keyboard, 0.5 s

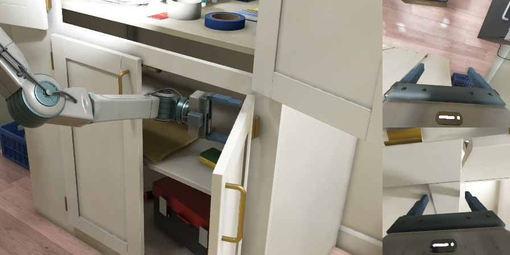R 125 531 1128, 89 0 -45, 0 -100 0, 93. L -742 669 1731, 0 100 0, -88 0 48, 110. Camera 1406, 1 44 90, 100 -3 0

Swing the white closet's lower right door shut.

R> d33 f1 s6 q13 x56
